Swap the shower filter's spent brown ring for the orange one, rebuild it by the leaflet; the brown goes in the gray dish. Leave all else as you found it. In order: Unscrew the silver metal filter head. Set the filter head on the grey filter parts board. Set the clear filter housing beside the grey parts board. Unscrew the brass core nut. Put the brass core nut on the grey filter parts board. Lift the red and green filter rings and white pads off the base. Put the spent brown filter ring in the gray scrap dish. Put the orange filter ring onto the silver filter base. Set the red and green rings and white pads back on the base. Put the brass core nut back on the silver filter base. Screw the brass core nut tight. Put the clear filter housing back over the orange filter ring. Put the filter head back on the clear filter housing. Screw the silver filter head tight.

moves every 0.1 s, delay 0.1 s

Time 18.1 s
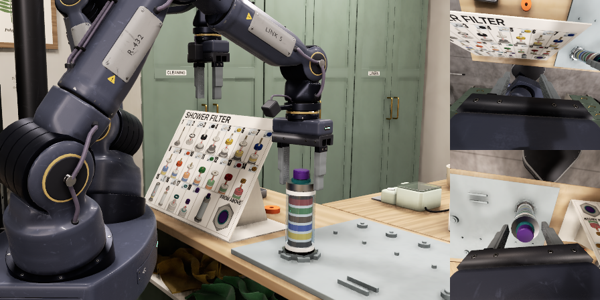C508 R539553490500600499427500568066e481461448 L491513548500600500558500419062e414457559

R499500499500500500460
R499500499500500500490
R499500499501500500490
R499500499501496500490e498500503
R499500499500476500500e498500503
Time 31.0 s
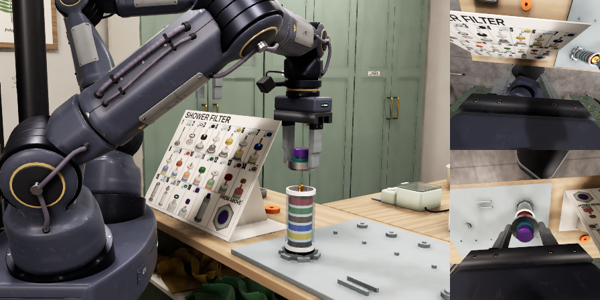C508 R539542490500600500440500580057e507480418 L491513548500600500558500419062e414458559

R511503490500514500500
R523507481501527500500
R532511473501537500500
R537513468500543500500
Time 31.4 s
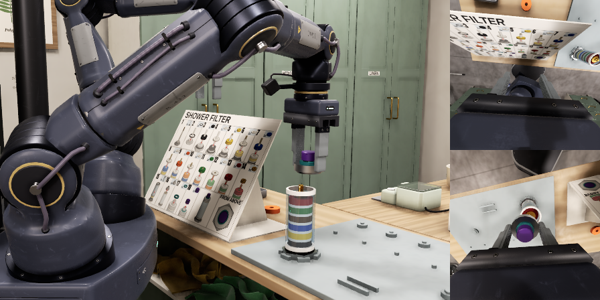C508 R545545485500600500463499593057e507481416 L491513548500600500558500419062e414458559

R539513467500546500500e506509494
R539514468500545499500e507511495
R538517468499546499500e508513498
R534521471499545500500
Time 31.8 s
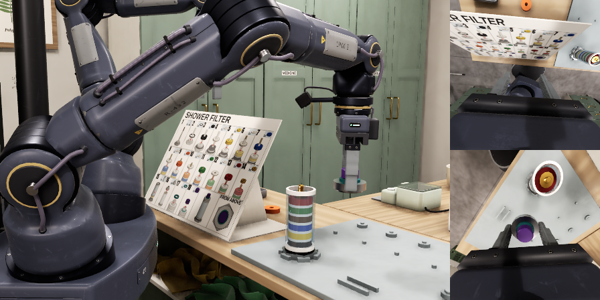C508 R563551471500600501530499595057e510485414 L491513548500600500558500419062e413458559

R528531477500546500500
R520542483500546499500
R510548491500545499500
R502549497500543500500
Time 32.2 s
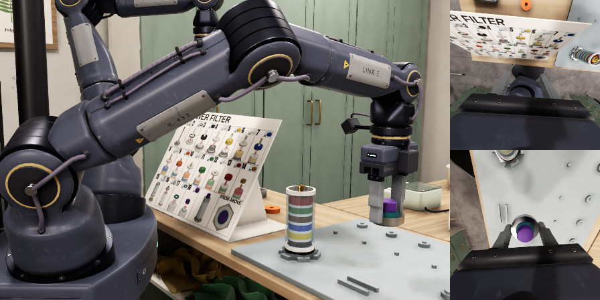C508 R574566462500600500583500555057e514492415 L491513548500600500558500419062e413458559

R499543499500533500500
R499532499500519500500
R498521499500508500500
R498514500
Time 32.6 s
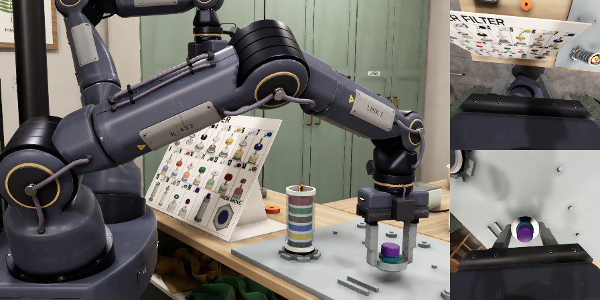C508 R574584462500600500598500518057e517497417 L491513548500600500558500419062e413458559

R499506500
R499501499
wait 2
R499501499500500500515
hold
